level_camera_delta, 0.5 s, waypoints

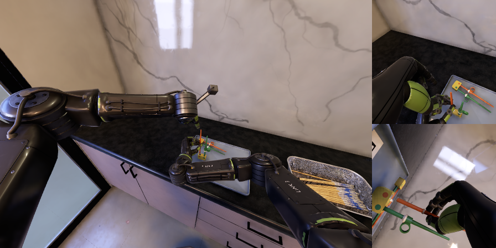R 69 480 440, 81 18 56, -57 0 82, 3, tips 15 37 124, 24 55 125, 6 55 125, -10 43 55, -22 42 51. L 41 338 430, 40 89 20, 44 0 -90, 13, tips 15 -27 124, 15 -66 125, 6 -44 74, -10 -40 66, -21 -39 60. Base. Camera 606, 0 62 78, 100 0 0

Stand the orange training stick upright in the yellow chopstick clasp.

R502510502500500500497t501510497i499493497m499495498r500500500l500500500 L501500500500500500499t500500500i501501500m500500500r500500500l500500500 B500500500
